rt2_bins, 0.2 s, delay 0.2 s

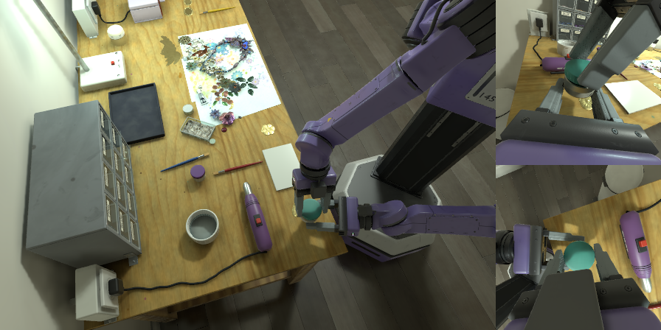R 501 -310 101, 32 25 -91, 61 -79 0, 57. L 498 -304 52, 38 -90 -21, -92 -38 0, 51. Camera 823 -310 858, -41 -24 -88, -49 87 -1

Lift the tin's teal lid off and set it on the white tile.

0 128 128 129 128 128 128 129 128 128 128 128 128 128 144
